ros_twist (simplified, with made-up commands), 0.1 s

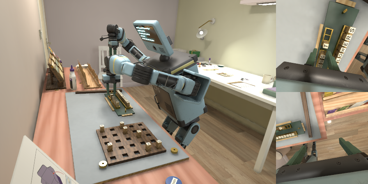R 365 -351 1257, 0 0 -100, 0 -100 0, 110. L 460 -46 1072, 0 0 -100, -100 0 0, 33. Base. Camera 761 1087 1509, -38 -86 -35, -92 39 4

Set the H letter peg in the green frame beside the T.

right_twist: {linear: {x: 0.000, y: 0.000, z: 0.000}, angular: {x: 0.00, y: 0.00, z: 0.00}}
right_gripper: {position: 0.110}
left_twist: {linear: {x: 0.084, y: 0.202, z: 0.004}, angular: {x: 0.00, y: 0.00, z: 0.00}}
left_gripper: {position: 0.033}
cmd_vel: {linear: {x: 0.000, y: 0.000}, angular: {z: 0.00}}
